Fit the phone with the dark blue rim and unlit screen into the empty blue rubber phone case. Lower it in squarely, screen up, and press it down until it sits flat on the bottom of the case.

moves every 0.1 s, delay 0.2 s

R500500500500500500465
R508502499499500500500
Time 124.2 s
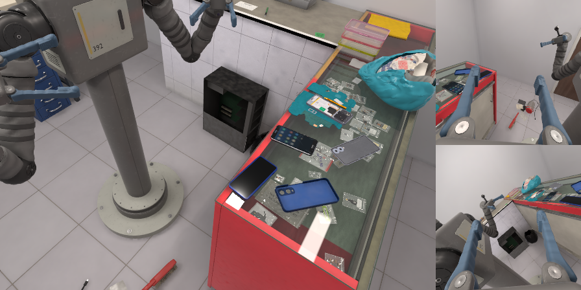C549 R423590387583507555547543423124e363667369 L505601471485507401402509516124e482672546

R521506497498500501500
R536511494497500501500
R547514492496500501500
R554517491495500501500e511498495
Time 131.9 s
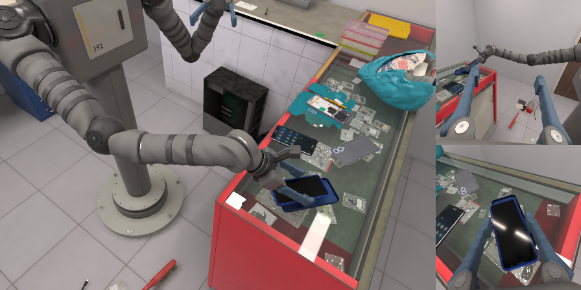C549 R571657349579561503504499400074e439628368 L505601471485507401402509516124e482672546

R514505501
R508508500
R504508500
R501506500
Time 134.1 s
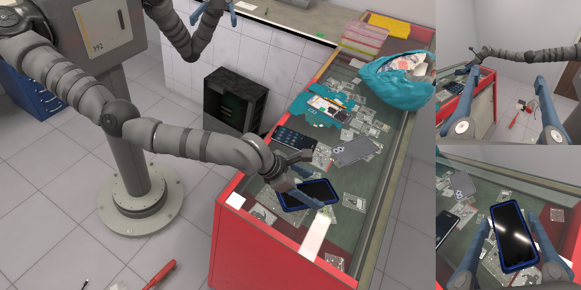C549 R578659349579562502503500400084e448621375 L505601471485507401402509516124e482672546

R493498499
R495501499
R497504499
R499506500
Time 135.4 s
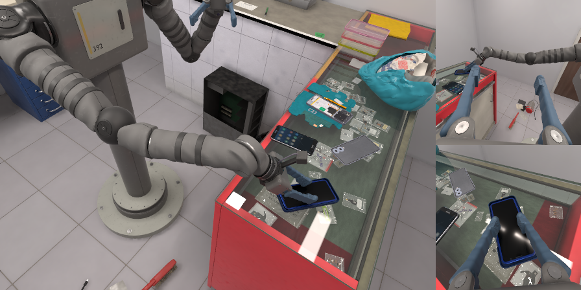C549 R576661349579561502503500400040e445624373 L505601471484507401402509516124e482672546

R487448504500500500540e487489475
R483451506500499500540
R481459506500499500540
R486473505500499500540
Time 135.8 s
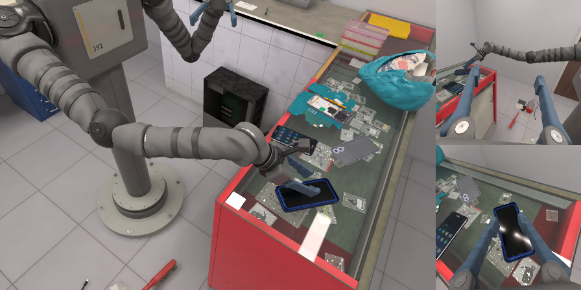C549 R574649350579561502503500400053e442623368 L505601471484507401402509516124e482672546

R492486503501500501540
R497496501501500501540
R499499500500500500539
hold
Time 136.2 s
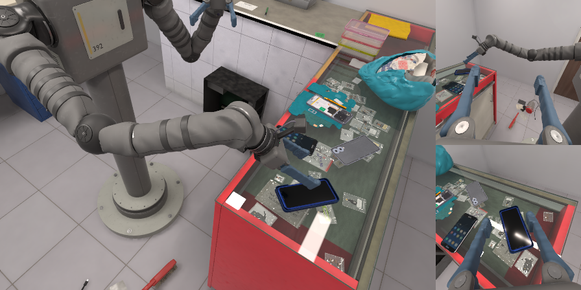C549 R569638352579561502503499400085e438621362 L505601471484507401402509516124e482672546

hold
hold
hold
hold
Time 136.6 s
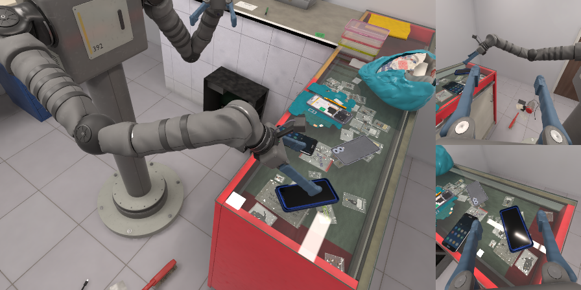C549 R568638352579561502503499400124e437621361 L505601471485507401402509516124e482672546

hold
hold
hold
hold
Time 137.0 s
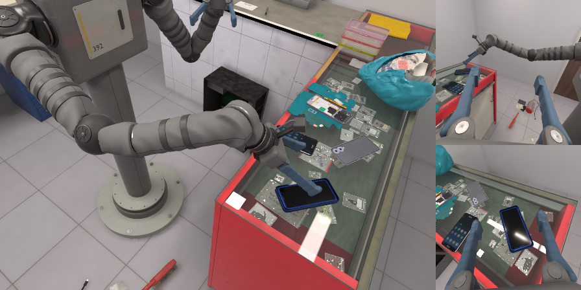C549 R568638352579561502503499400124e437621361 L505601471485507401402509516124e482672546

hold
hold
hold
hold
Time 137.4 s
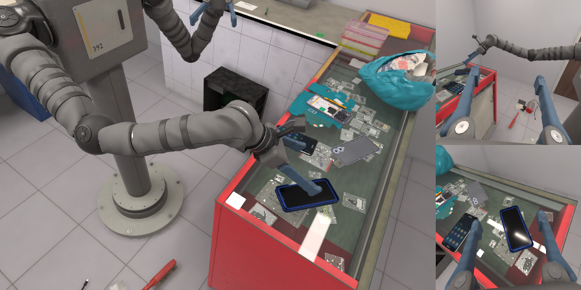C549 R568638352579561502503499400124e437621361 L505601471485507401402509516124e482672546

done
